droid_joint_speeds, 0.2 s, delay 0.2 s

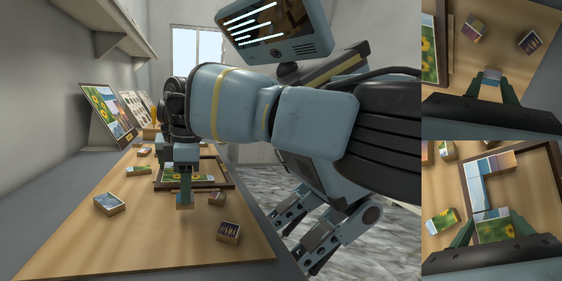R joints 128 -12 -104 62 -84 105 -17, 511 37 46, -1 -44 -90, -100 1 0, 78. L joints 123 55 -86 112 92 -94 -123, 481 266 73, 0 -1 -100, 0 100 -1, 38. Torso joints 339. Base. Camera 488 651 291, -15 -96 -25, -99 14 4

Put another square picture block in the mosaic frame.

[0.00, 0.00, 0.00, -0.01, 0.00, 0.00, 0.00, 0.15, 0.00, 0.00, 0.00, 0.00, 0.00, 0.00, 0.00, 0.72, 0.000, 0.000, 0.000, 0.00]
